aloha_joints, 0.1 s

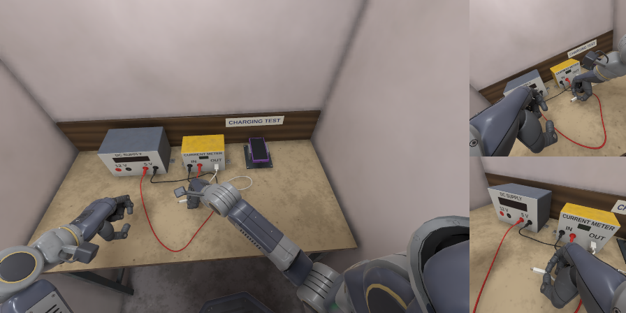R joints 0 12 -37 91 2 -56 52, 472 69 39, 0 50 -87, 100 -5 -3, 0, tips 18 37 107, 19 52 109, 7 44 68, -9 40 60, -21 40 55. L joints 28 -6 3 129 44 -90 -24, 380 204 158, 16 -34 -93, -96 17 -23, 11, tips 18 -29 106, 18 -65 108, 6 -44 74, -10 -40 66, -21 -39 60. Torso joints 614. Base. Camera 108 -16 672, 64 -14 -76, -21 -98 0
[0.495, -0.103, 0.050, 2.258, 0.762, -1.564, -0.410, 0.11, 0.018, -0.029, 0.106, 0.018, -0.065, 0.108, 0.006, -0.044, 0.074, -0.010, -0.040, 0.066, -0.021, -0.039, 0.060, -0.003, 0.214, -0.638, 1.590, 0.042, -0.981, 0.908, 0.00, 0.018, 0.037, 0.107, 0.019, 0.052, 0.109, 0.007, 0.044, 0.068, -0.009, 0.040, 0.060, -0.021, 0.040, 0.055, 0.614, 0.000, 0.000, 0.000]

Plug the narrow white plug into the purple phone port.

[0.494, -0.102, 0.049, 2.257, 0.760, -1.563, -0.409, 0.11, 0.018, -0.028, 0.107, 0.018, -0.065, 0.108, 0.006, -0.044, 0.074, -0.010, -0.040, 0.066, -0.021, -0.039, 0.060, 0.025, 0.161, -0.579, 1.714, 0.074, -1.148, 1.056, 0.00, 0.021, 0.057, 0.094, 0.024, 0.033, 0.094, 0.007, 0.044, 0.065, -0.010, 0.040, 0.057, -0.021, 0.040, 0.053, 0.614, 0.000, 0.000, 0.000]
